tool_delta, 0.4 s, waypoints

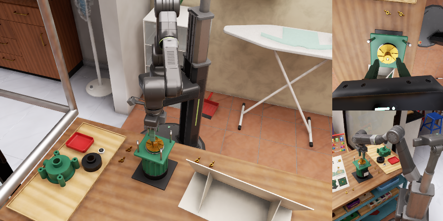R -33 792 731, 0 100 0, 22 0 98, 44. Base. Camera 1037, 1 67 74, 100 -2 0

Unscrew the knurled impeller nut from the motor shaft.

R499501526500500500500 B500500500
